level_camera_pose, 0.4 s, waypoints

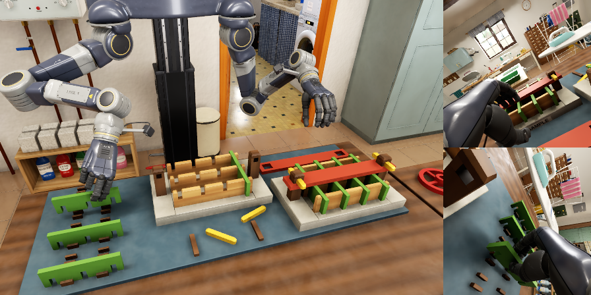R -315 518 568, -42 90 -14, 30 -1 -95, 5, tips 15 37 125, 24 57 126, 6 57 126, -10 40 59, -21 40 54. L 281 432 796, -4 88 -47, -25 45 86, 55, tips 15 -12 124, 21 -82 125, 4 -82 125, -12 -82 122, -28 -84 109. Base. Camera 596, 0 55 83, 100 -1 0
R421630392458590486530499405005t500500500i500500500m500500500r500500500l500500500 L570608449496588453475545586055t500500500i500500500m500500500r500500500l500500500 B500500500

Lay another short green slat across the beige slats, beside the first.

R427611394460590481540499409000t502519492i498491497m500491495r500500499l500501498
